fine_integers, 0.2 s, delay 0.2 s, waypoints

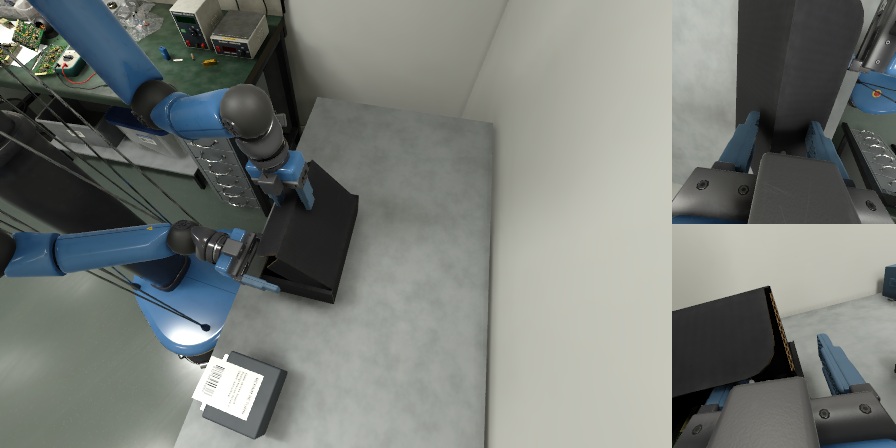R 559 -25 130, 100 1 -4, 1 -100 -5, 76. L 544 103 194, 17 1 -99, -98 -7 -17, 56. Base. Camera 758 -194 733, -19 44 -88, 94 33 -4
55854,-2498,13018,-22302,398,-21516,7555,54398,10285,19374,-22109,20545,-1788,5627,0,0,0

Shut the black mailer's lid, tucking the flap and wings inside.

55225,-2498,13027,-22332,369,-21449,7555,54520,10328,19170,-22078,20472,-1860,5611,37,10,0
